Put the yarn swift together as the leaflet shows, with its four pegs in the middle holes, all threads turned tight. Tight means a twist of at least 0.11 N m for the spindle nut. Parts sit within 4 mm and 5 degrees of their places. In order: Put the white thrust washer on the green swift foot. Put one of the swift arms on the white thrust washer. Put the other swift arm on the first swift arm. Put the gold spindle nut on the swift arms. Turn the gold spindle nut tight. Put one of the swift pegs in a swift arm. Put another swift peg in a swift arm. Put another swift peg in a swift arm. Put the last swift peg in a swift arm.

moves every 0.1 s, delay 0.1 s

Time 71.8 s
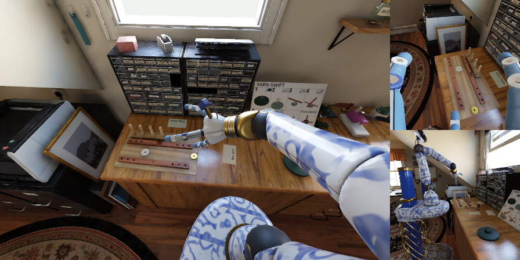C551 R489596330419548532554542573142t500418647i571541647m429541647e542529236

hold
hold
hold
hold
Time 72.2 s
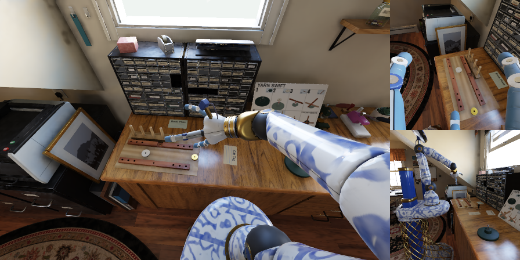C551 R489596330418548532554542573142t500418647i571541647m429541647e541529237

hold
R489498505500501498500t500504500i496498500m504498500
R477496512500502495500t500510500i492495500m508495500
R464494518500502493500t500512500i490494500m510494500
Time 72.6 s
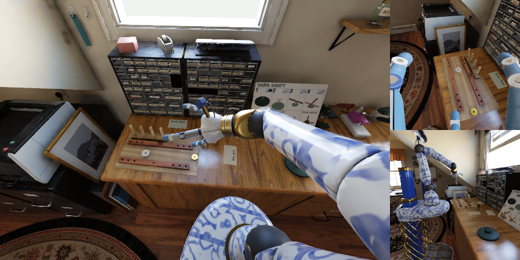C551 R486595332420550533555541572142t500420647i568540647m432540647e541529237

R455493522501503491500t500510500i491495500m509495500
R450494524501503490500t500507500i491495500m509495500
R448495524501504490500t500506500i491495500m509495500
R448498525501505489500t500505500i491495500m509495500
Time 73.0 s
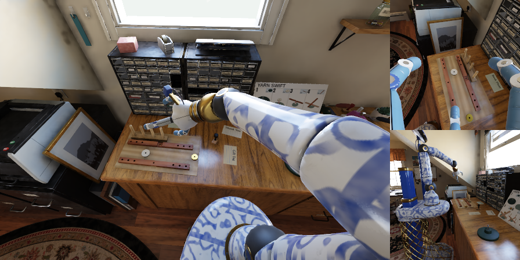C551 R468594341429561535563533570115t500433647i557533647m443533647e539528245

R448503523502505487500t500506500i491495500m509495500
R452515521503505487500t500507500i491495500m509495500
R458529518503505488500t500508500i491494500m509494500
R466540514502504489500t500508500i490494499m510494499
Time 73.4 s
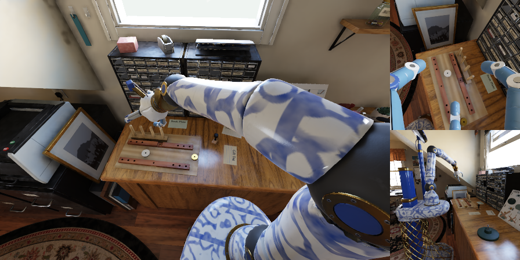C551 R449599352445573541573518566094t500441647i546527647m454527647e533529262

R472548511502504490500t500508499i492495497m508495497
R477552509502504491500t500508500i496498499m504498499
R482554507502503491500t500508500i497499498m503499498
R485555506502503491500t500505500
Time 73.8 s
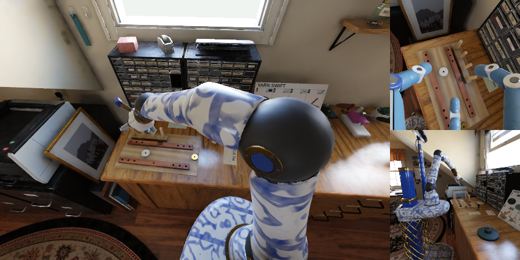C551 R438620357459579545579506562074t500451647i538521645m462521645e520535277

R485556506502504491500t500505498
R486556506502504490500t500502499i497498499m503498499
R486556506502504489500t500506500i493496499m507496499
R486557506502504489500t500502498i501500500m499500500
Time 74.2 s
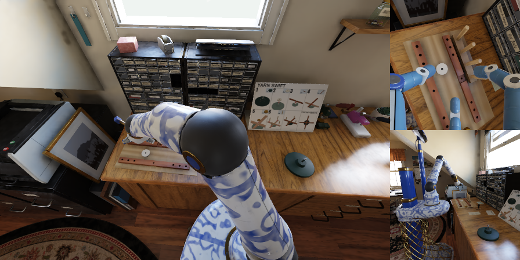C551 R433643360473583548581493558067t500457646i535520644m465520644e502544283

R486556506502504490500t500501499
R487554506502504490500
R488550506503504490500t500499500
R491540504503503492500
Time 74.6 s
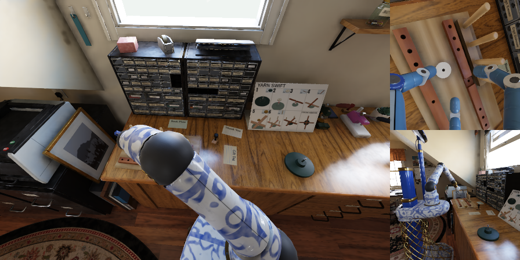C551 R427666363488585551583480553067t500458645i536521644m464521644e483560285

R494528502502502495500
R498514501
R499506501
hold
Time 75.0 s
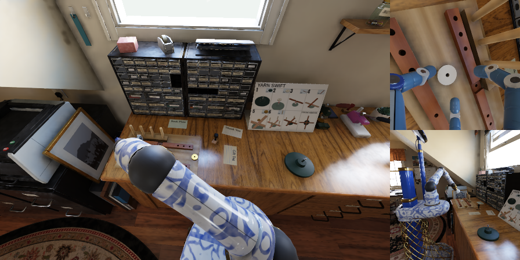C551 R425675364495585553582474550067t500458645i536521644m464521644e474571285

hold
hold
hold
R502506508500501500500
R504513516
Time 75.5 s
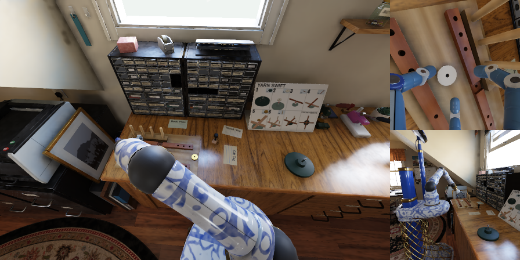C551 R425676364495585553582474550067t500458645i536521644m464521644e474572285

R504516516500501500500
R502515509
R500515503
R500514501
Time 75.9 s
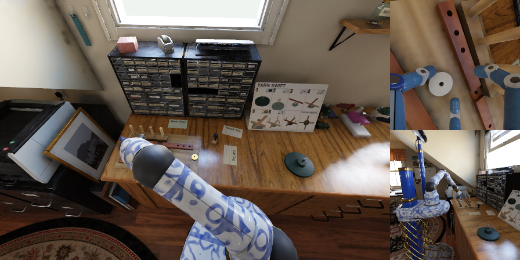C551 R427682369496585553583473549067t500458645i536521644m464521644e473577289

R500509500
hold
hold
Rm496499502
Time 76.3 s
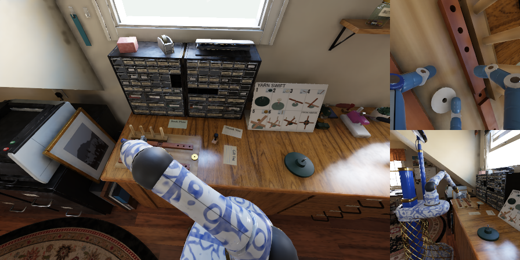C551 R427685370496585553583473549066t500458645i536521644m467521643e472580290

R500499500m495499502
R501490500
R502482499500501500500m494500502
R510484495500505500500m498500500
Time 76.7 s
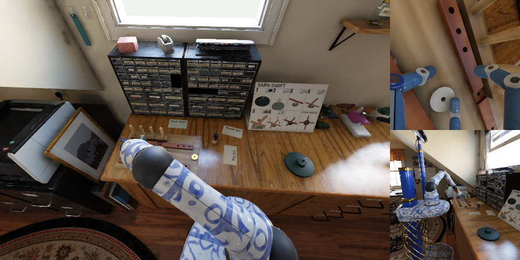C551 R427683369496585553583473549068t500458645i536521644m463520645e472579289

R517494491500508500500m501500499
R516504492500507500500m502500499
R510510495500505500500
R505514498
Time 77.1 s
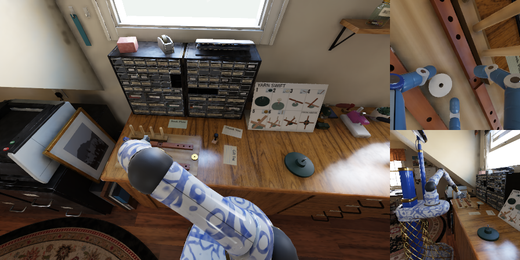C551 R433681367501585553587474541068t500458645i536521644m463521644e472574286

R502513499
R500508499
hold
R500500500
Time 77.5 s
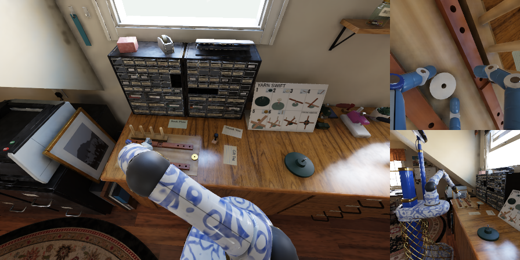C551 R433686366501585553588473540068t500458645i536521644m463521644e471577285

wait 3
R501500499
R500502499
R500505500
R500506500
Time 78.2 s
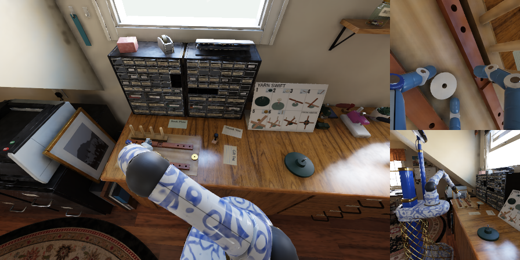C551 R433686366501585553588473540068t500458645i536521644m463521644e470578285

R500499500
hold
hold
hold
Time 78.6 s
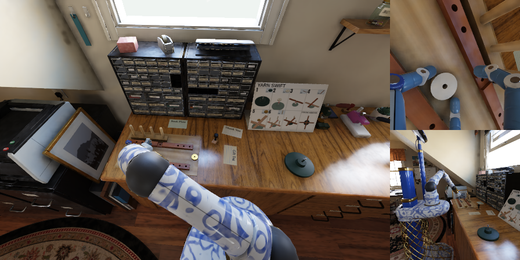C551 R433686366501585553588473540067t500458644i536521644m464521644e470578285

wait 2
R500504501t500502497i498499497m502499497
R500508501t500506494i493496491m507496491
R500508501t500511489i490494489m510494489
R501507500t500511492i495497496m505497496
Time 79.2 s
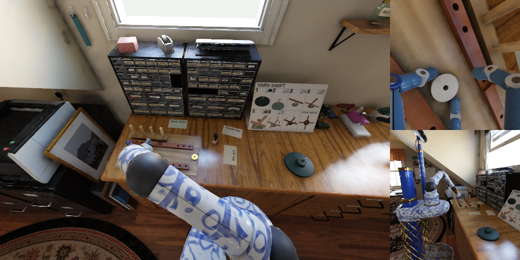C551 R433688366501585553588474540057t500463640i531518639m469518639e470579285

Rt500503499i499499501m501499501
R500501500i497499502m502496502
Rt500502502i495497500m505494500
Ri495497499
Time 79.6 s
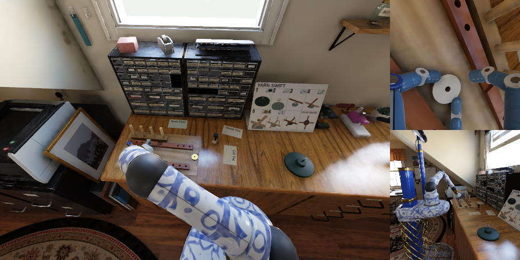C551 R433689366501585553588473540048t500467637i527516637m473518637e469580286

R500500501t500505497i495497496m505494496
R501498501t500505496
R500494500t500508492i496498493m507492491
R500490500
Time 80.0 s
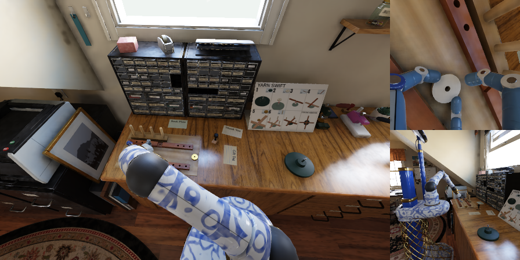C551 R434689366501585553588473540043t500467636i521512633m474517636e470580285

R500487500t500507495m506492493
R501486500
R500490500t500505499i501500501
hold
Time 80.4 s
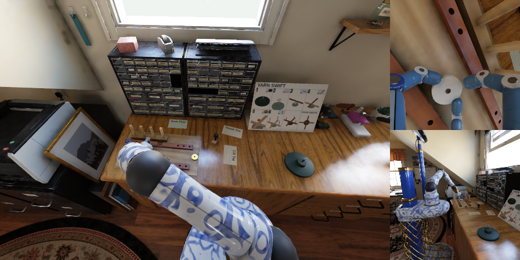C551 R433683366501585553588474540041t500468632i519511629m475518633e471576285

R500500500
hold
R502499499
R511495499499501500500m505490496
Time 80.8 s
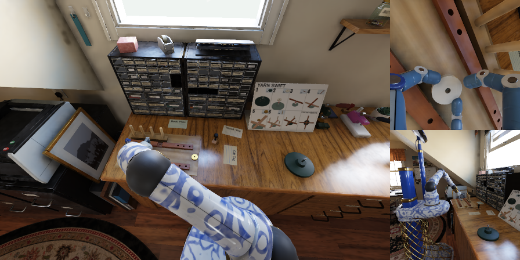C551 R433683366501585553588473540041t500468633i520511630m475518632e471576285

R522489498499502500500
R535483498499504501500
R544479497498505501500
R549476496497506501500
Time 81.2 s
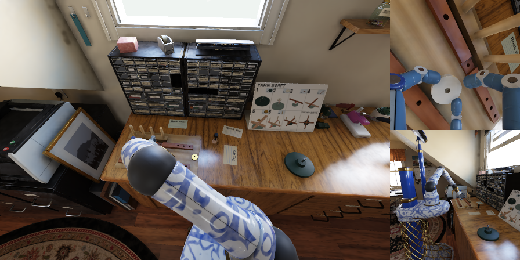C551 R444678365502585552589475537041t500468633i520511630m474518633e475569284

R551476496497506500500
R551476497498506500500
R551477497498506500500
R551477497498506500500
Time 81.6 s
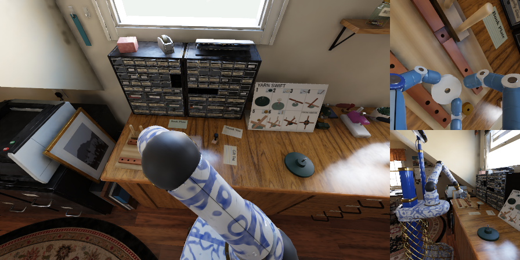C551 R465668363505587549593478531041t500468633i520511630m474518633e485555282

R552478497497506500500e536474500
R553481497497506500500e537476500
R554483497498506500500e535479498
R554485496498506500500
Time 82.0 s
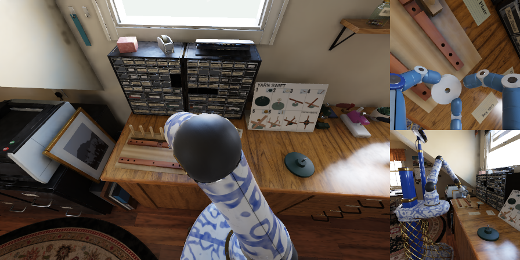C551 R487660361508589546595480524041t500468633i520511630m474518633e500544281

R554487496498506500500
R555489497498506499500
R556491497498507499500
R556493496498507500500
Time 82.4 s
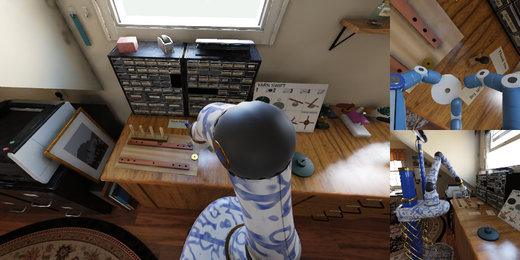C551 R510655359511590543597480516041t500468633i520511630m474518633e513537279

R556495496498506500500
R556497497498506500500
R556499497498506499500
R557499496499506499500
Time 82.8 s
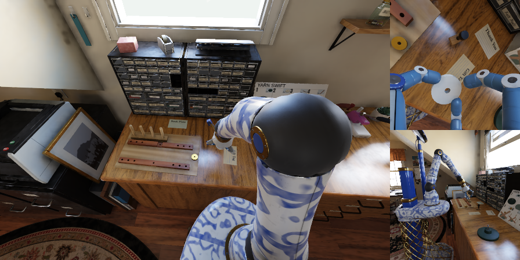C551 R534653356514591539598482508041t500468633i520511630m474518633e525534278

R557499496499506499500
R557499497499506500500
R556500497499506500500
R556501496499507499500
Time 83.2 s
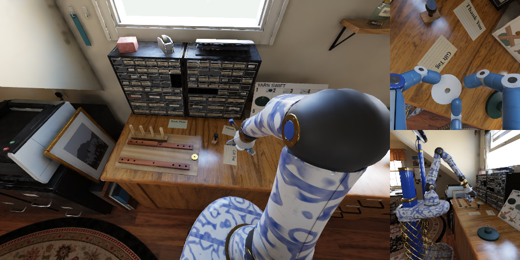C551 R558653354517592536598482500041t500468633i520511630m474518633e535533279

R557502496498507499500
R557503497498506499500
R557504496499506499500
R556504495499506499500
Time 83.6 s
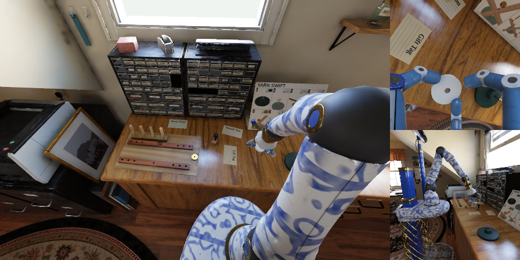C551 R581654352520593532598482492041t500468633i520511630m474518633e545534282

R556504496499506499500
R556506496499506499500
R556507496499506499500
R555507495500506499500
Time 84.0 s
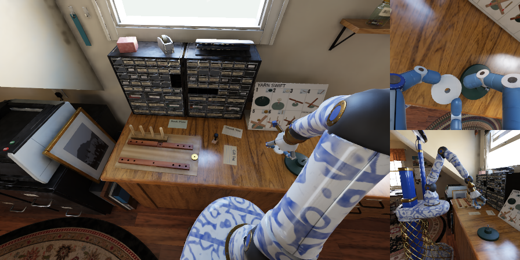C551 R604657349523593528597481484041t500468633i520511630m474518633e557538285

R555508495500506499500
R555509496500506499500
R555509496499506499500
R553508496499506499500e529517505
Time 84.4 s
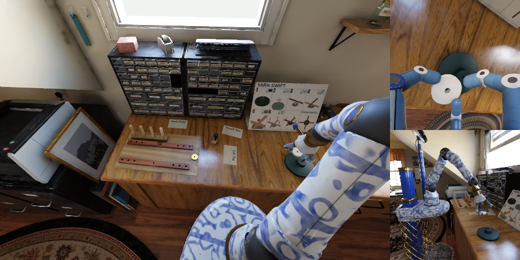C551 R628661347525593525595481476041t500468633i520511630m474518633e570543288

R548507496500506498500e527517503
R538506497500505498500e520514503
R526504498500503499500e513510503
R513501499
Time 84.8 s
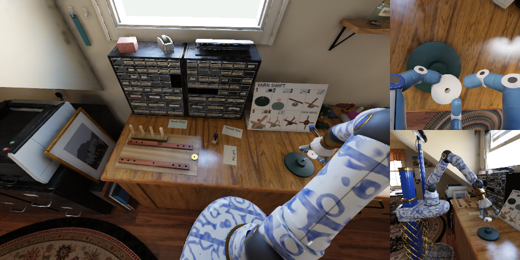C551 R646664345528593522593479469041t500468633i520511630m474518633e581551290

hold
hold
hold
R495502494
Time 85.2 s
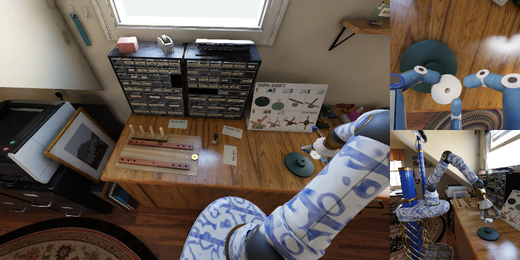C551 R648664345529593522593479469041t500468633i520511630m474518633e583552291

R489504488
R488504487500501500500
R490503489
R494502493
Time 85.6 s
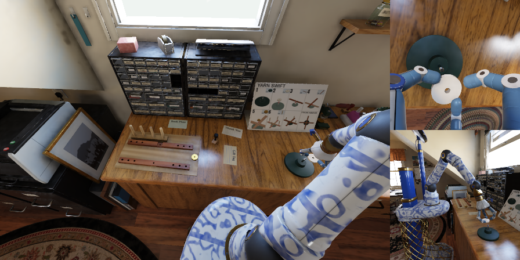C551 R644666341529593522592479468041t500468633i520511630m474518633e582550289

hold
hold
hold
R500504506
R500509512
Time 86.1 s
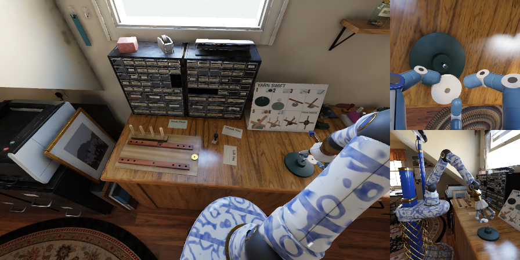C551 R643666339529593522592479468041t500468633i520511630m474518633e581549289

R501512515
R500512514
R500511510
R500510506
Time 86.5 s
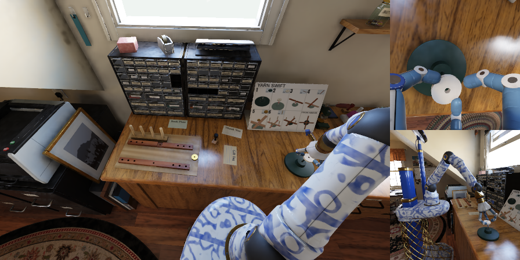C551 R644670344529593522592479468041t500468633i520511630m474518633e582553294

R500506503
hold
hold
hold
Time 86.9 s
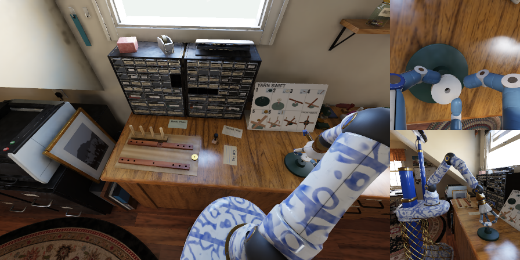C551 R644673346529593522592479468041t500468633i520511630m474518633e583556296

R501501499
R502502498
R502503498
R502504498
R501505498m505490496
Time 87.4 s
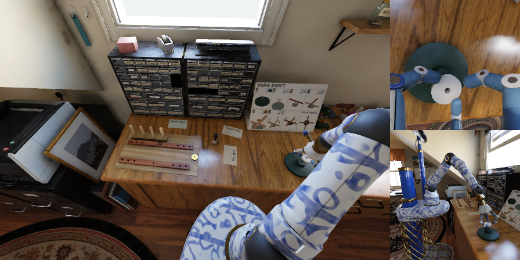C551 R644674346529593522592479468041t500468633i520511630m474518633e584556295

R501505499
R500506499
R500506499
R500506499
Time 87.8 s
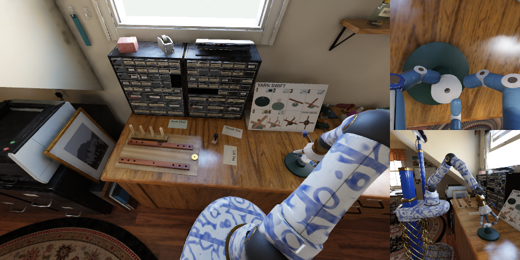C551 R644676346529593522592479468041t500467633i520511630m474517632e584557296

R500505500
R499503500
R499503499
R500500500
